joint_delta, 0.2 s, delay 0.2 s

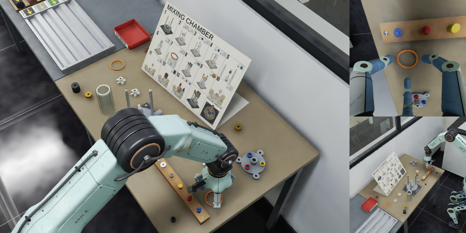R joints 15 41 92 4 38 -59, 498 -145 47, 0 0 -100, 75 66 0, 67, tips 0 -42 147, 36 21 147, -36 21 147. Torso joints 219. Base. Camera -10 -431 1235, 45 39 -81, 65 -76 -1

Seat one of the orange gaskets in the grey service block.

R501528495506477494499t500502500i498499500m502499500
